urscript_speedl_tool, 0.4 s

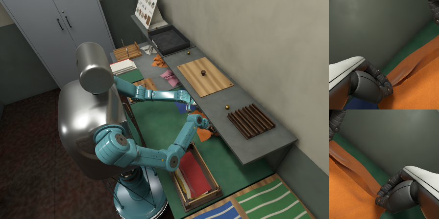R 182 1015 722, 12 99 3, 95 -12 28, 0, tips 18 44 123, 21 58 126, 4 54 124. L 133 1013 896, 12 99 4, -93 13 -33, 0, tips 20 -45 122, 21 -59 127, 5 -55 126. Base. Camera 1064, -9 73 68, 99 12 0

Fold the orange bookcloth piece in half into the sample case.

speedl(in_tool([0.004, -0.016, -0.075, -0.36, 0.01, -0.09]), a=5) # right
rq_move(255) # right
set_thumb([0.000, 0.000, 0.000]) # right
set_index([0.000, 0.000, 0.000]) # right
set_middle([0.000, 0.000, 0.000]) # right
speedl(in_tool([-0.005, 0.036, -0.082, 0.37, -0.02, -0.04]), a=5) # left
rq_move(255) # left
set_thumb([0.000, 0.000, 0.000]) # left
set_index([0.000, 0.000, 0.000]) # left
set_middle([0.000, 0.000, 0.000]) # left
set_base([0.000, 0.000, 0.000])
